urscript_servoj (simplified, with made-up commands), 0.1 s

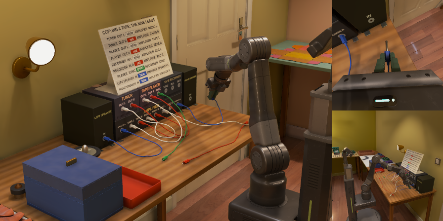R joints 29 27 78 5 45 -10, 554 -334 884, 46 -18 -87, -37 -93 0, 13. Torso joints 242. Base. Camera -775 1728 1738, 58 -74 -35, -79 -62 -1
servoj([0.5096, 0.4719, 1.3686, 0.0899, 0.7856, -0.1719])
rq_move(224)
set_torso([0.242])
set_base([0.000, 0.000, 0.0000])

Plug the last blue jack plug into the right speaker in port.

servoj([0.5279, 0.5358, 1.2661, 0.2048, 0.8521, -0.4070])
rq_move(254)
set_base([0.000, 0.000, 0.0001])
